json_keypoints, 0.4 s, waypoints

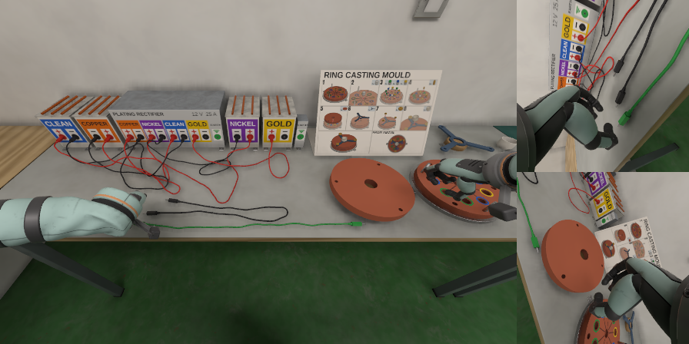R 468 -414 160, 11 -28 -96, 93 37 0, 9, tips 14 24 91, 15 55 91, 6 37 62. L 471 334 45, -2 47 -88, -100 -4 0, 15, tips 14 -20 91, 14 -59 92, 6 -37 62. Base. Head 0 34. Camera 183 -1 508, 70 0 -72, 0 -100 0
{"right": {"points": [455.1, -380.7, 274.8, 454.6, -419.1, 160.2, 481.5, -408.5, 160.2], "thumb": [14.1, 24.3, 90.8], "index": [14.6, 54.9, 91.4], "middle": [5.5, 36.7, 62.0]}, "left": {"points": [473.5, 277.6, 150.3, 453.3, 333.5, 44.6, 488.6, 334.8, 44.5], "thumb": [13.7, -20.0, 90.5], "index": [14.1, -58.8, 91.5], "middle": [5.6, -37.0, 62.3]}, "base": [0.0, 0.0, 0.000], "head": [0.000, 0.600]}

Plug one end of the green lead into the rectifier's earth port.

{"right": {"points": [454.8, -380.5, 274.9, 454.2, -419.0, 160.3, 481.5, -408.3, 160.4], "thumb": [14.0, 24.4, 90.9], "index": [14.7, 54.7, 91.3], "middle": [5.5, 36.9, 61.9]}, "left": {"points": [463.2, 281.0, 121.0, 451.2, 339.2, 15.2, 486.5, 335.7, 15.2], "thumb": [13.6, -20.3, 90.6], "index": [13.5, -58.7, 91.4], "middle": [5.5, -37.0, 62.4]}, "base": [-0.2, 0.0, 0.000]}
